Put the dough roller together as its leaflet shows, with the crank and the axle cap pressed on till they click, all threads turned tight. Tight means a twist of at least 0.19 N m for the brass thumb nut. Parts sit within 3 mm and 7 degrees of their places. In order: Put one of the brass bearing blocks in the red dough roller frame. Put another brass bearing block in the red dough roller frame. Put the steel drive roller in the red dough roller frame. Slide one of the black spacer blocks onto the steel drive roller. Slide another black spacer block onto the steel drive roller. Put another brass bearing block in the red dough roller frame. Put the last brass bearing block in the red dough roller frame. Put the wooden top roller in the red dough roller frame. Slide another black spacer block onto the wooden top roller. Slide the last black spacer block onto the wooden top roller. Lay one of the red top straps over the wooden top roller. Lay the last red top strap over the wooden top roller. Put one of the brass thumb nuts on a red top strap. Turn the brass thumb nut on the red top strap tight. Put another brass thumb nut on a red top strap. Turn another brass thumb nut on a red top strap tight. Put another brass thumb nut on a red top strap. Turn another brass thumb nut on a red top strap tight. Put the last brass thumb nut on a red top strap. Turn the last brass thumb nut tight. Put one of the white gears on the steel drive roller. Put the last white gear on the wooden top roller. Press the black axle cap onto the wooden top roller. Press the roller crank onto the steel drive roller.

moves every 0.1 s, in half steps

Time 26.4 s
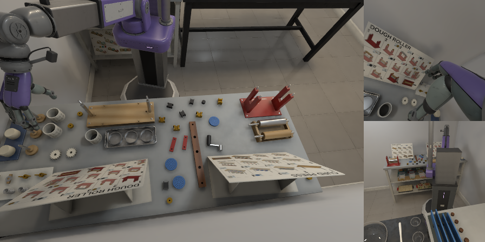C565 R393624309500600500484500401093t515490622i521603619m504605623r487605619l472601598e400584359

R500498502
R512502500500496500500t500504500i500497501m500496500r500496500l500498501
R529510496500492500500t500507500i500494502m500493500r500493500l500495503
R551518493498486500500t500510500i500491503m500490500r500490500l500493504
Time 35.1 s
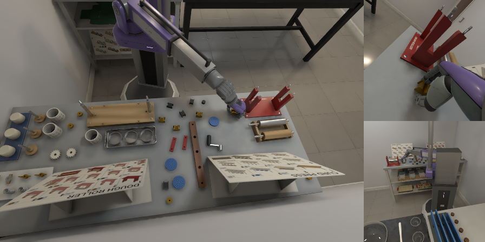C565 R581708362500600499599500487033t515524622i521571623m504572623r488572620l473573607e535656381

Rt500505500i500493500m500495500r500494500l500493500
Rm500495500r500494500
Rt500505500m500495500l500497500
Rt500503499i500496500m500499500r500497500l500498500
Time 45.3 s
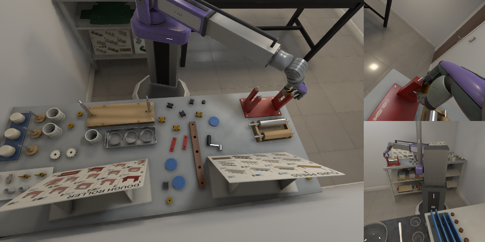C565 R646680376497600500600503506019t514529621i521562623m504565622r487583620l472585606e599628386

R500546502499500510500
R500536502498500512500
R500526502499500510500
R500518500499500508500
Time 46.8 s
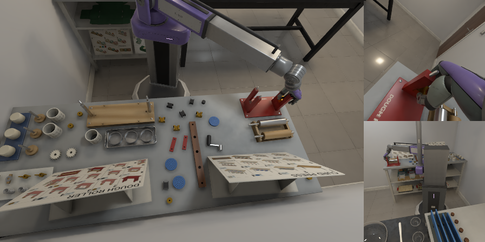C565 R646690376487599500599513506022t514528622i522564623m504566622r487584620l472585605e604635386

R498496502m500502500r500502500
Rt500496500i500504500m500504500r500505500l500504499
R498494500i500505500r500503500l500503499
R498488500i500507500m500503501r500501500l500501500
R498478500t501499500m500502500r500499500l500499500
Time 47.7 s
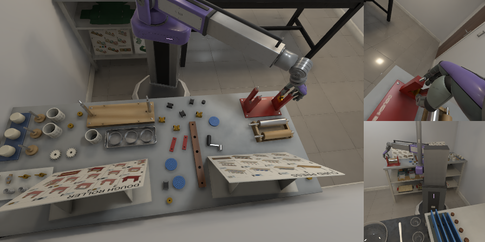C565 R646679376488599500599512506033t515524622i521572623m504572622r487585620l472586605e604626386

R498420500r500497500l500497501
R498436502m500500501r500497500
R500456502r500497500l500497501
Rr500497500
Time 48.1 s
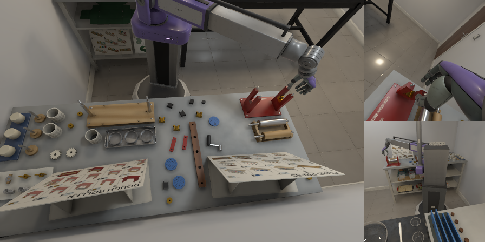C565 R646666377488599500599512506033t515524622i521572623m504572623r487581620l472583606e604614386

R498492500l500498501
Rr500497500l500498500
Rr500497500l500497501
R498496500t500498501i500501500m500502500r500499500l500499500
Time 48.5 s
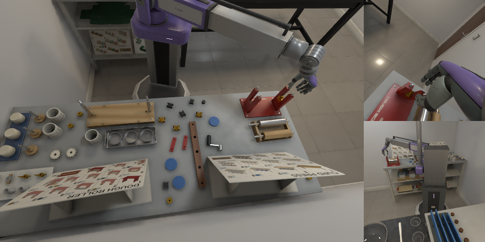C565 R646665376487599500599513506033t515524622i521572623m504572623r487578620l472580607e604613386

R492482497500502500500i500502500
R483466490500508498500t500498500r500499500l500499500
R461466475498520498500r500498500
R439478459496532497500l500498500
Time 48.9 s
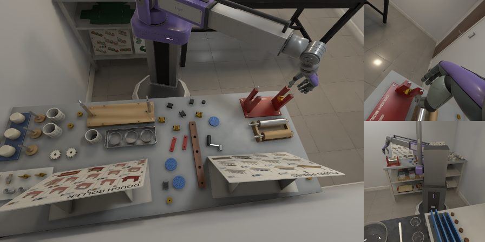C565 R642660374488599500599512499037t515521622i521574623m504574623r487577620l472578607e600609385

R419496445494544497500r500498500l500498500
R404514436493552495500l501498501
R390528433493554493500l501497501
R384534436493556491500l500499500
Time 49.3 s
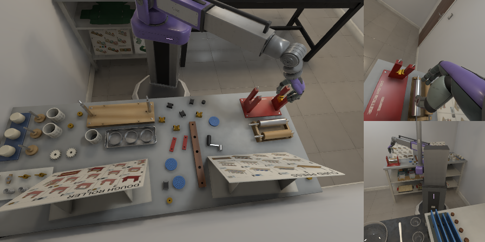C565 R626661363491600500595508469038t515521622i521574623m504574623r487575620l473576607e581612384

R379534441493554491500l500501500
R374534450493554493500
R370534462495550493500
R367534472497550495500
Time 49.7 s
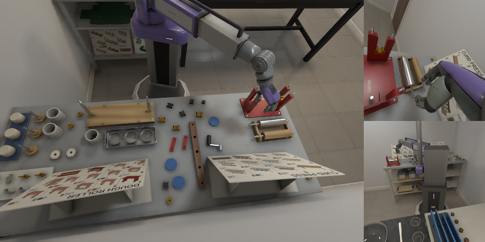C565 R598670351498600498573500432038t515521622i521574623m504574623r487575620l473576607e558620386

R367532480499548496500
R366532488498546498500
R363534499500544500500
R366532508504544501500
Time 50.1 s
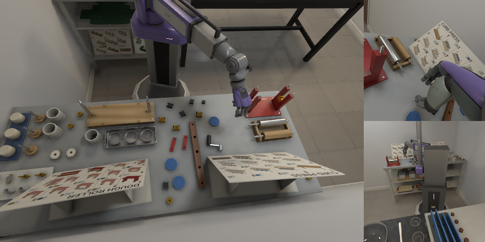C565 R570677348501600498547498412038t515521622i521574623m504574623r487575620l473577607e538627392

R367534512504544503500
R369536516504544503500
R378540520502540502500
R392546522500536502500
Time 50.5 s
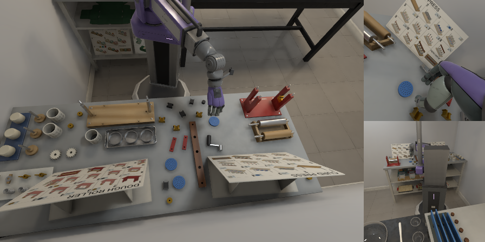C565 R544684352501600500518500402038t515521622i521574623m504574623r487575620l473577607e521633399

R414550521500530502500
R439550518500522502500
R464546513500512502500
R479538507
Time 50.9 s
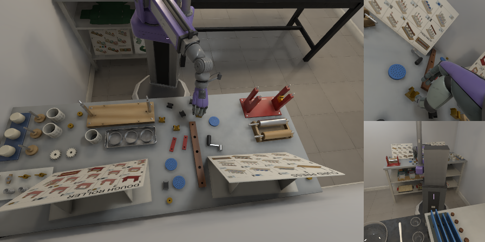C565 R531693355501600500502499400038t515521622i521574623m504574623r487575620l473577607e513641405

R490522503
hold
hold
R500498502
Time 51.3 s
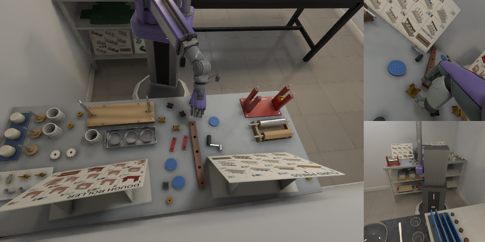C565 R529697355500600500501500400038t515521622i521574623m504574623r487575620l473577607e512643405

hold
hold
R504510503502508500500t500502500i500497500m500498500r500497500l500498500
R508524501502516500500t500503499i500496499m500498499l500497500
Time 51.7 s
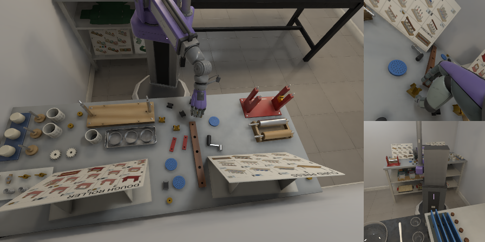C565 R530699356500600501498501400036t515522622i521572623m504573623r487573620l473575607e513644405

R508536501500516500500t501509498i500493499m500496499
R506540501500512500500t500501500i501500500m500499500
R502538502i500502500
R500530502
